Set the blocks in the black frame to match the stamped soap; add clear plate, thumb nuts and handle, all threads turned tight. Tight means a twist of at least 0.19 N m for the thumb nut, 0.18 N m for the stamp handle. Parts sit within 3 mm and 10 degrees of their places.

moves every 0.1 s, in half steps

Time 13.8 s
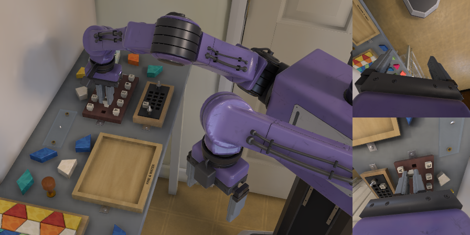C545 R461725490500600500402500522015e507629434 L527674369500600500568500427094e604623334

R610476532e537464488
R625490535e534468492
R628498536e529470499
R609508530e517480507
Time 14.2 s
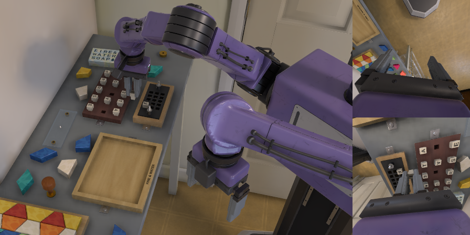C545 R482723496500600500402500522015e514623433 L527674369500600500568500427094e603623334

R578520521e503492510
R545528513e492502511
R519530506e488508511
R505524502500500500500e488508508
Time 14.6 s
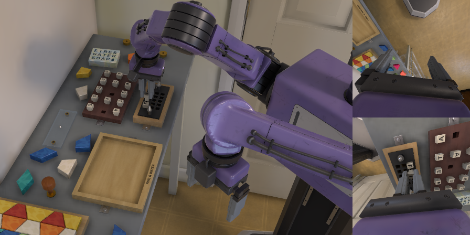C545 R490727498500600500402500522015e513622435 L527674369500600500568500427094e604623334

R500518500
R500512500
R500510500
hold
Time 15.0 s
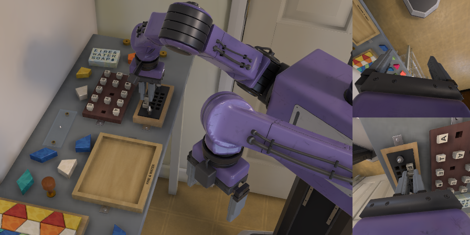C545 R490730498500600500402500522015e512623436 L527674369500600500568500427094e604623334

R500504500
hold
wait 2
R502506499
R502512499
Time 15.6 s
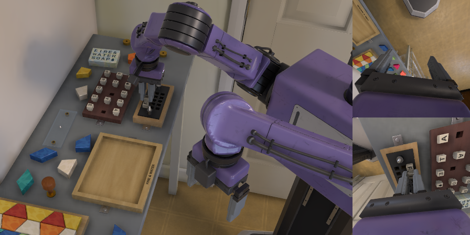C545 R490730498500600500402500522015e512623436 L527674369500600500568500427094e604623334

R500516500
R500512500
R500512500
R500512500500500500510
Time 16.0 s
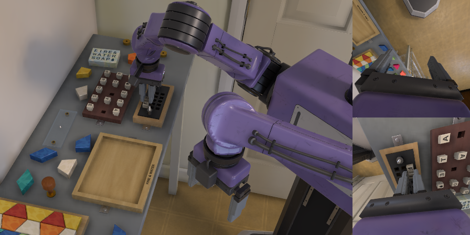C545 R490731498499600500402499522015e511623437 L528674369500600500568500427094e604623334

hold
R496510502
R498496501
R500484500
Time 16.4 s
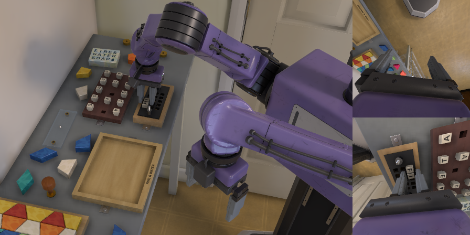C545 R490733498500600500402500522025e510624437 L527674369500600500568500427094e604623334

R498472501
R487464505
R462464513
R431470523e483512511
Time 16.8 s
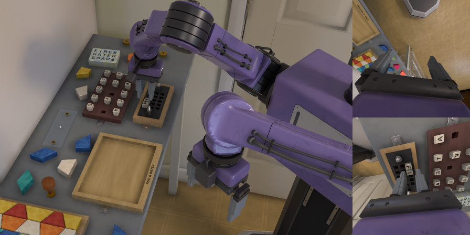C545 R487728499500600500402500522025e512622436 L527674369500600500568500427094e604623334

R404482532e464526527
R387492539e453536539
R377500540
R376504542500500500500
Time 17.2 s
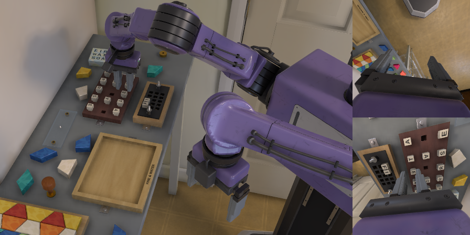C545 R469725505500600500402500522025e505628442 L527674369500600500568500427094e604623334

R388512536
R410522530
R442534518
R470540511e478534518
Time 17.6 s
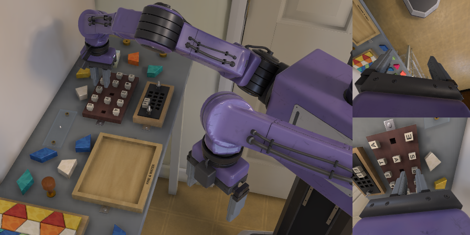C545 R452728510501600500402501522025e498635452 L527674369500600500568500427094e604623334

R490536503
R498526501
hold
hold
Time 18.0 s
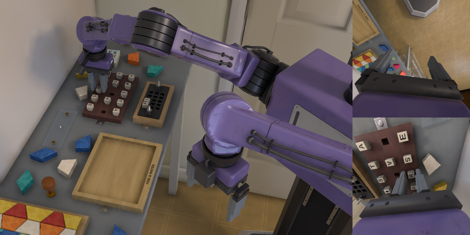C545 R451734511500600500402500522025e496638453 L527674369500600500568500427094e604623334

hold
hold
R500500500500500500475
hold
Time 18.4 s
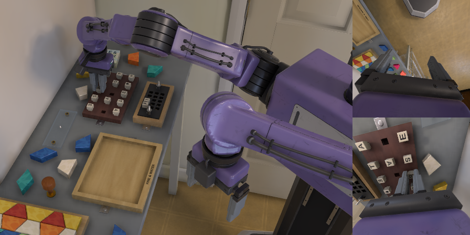C545 R451734511500600500402500522016e496638453 L527674369500600500568500427094e604623334

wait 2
R500496500
R500490500
R500476500
R502462499500498500500
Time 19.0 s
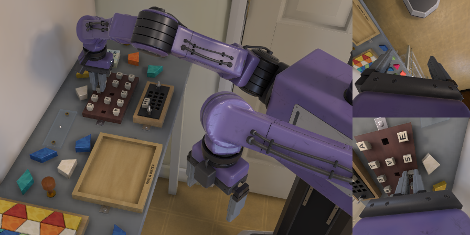C545 R451732511500600500402500522015e496638453 L527674369500600500568500427094e604623334

R507452496500484500500
R518452495500460500500
R532460493500430500500e524466486
R546474488500400500500e528462484
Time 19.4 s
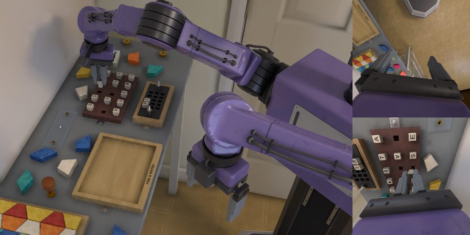C545 R453724510500600500400500502015e500632451 L527674369500600500568500427094e603623334

R555488488500378500500e529462487
R558496486500368500500
R560498486499364498500
R560500486499364498500e538456503
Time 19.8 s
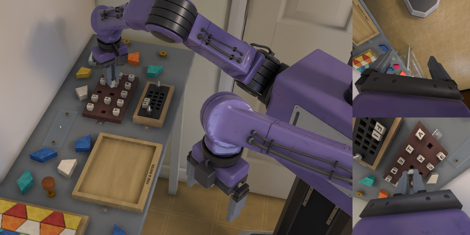C545 R463723508499600500426499432015e505625450 L527674369500600500568500427094e604623334

R560500486502362499500e538458505
R561500487500362500500e540458509
R560498486500362500500
R560498486500364500500
